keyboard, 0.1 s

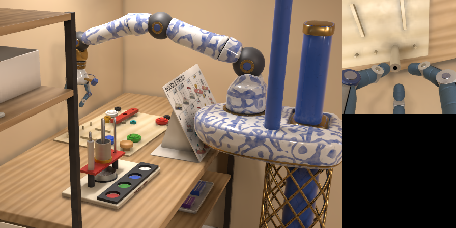R -362 590 1891, -11 99 2, -89 -9 -45, 33, tips 0 -24 147, 21 12 146, -21 12 146. Base. Camera 725, 1 31 95, 100 -3 0

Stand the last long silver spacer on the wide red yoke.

> f1 w2
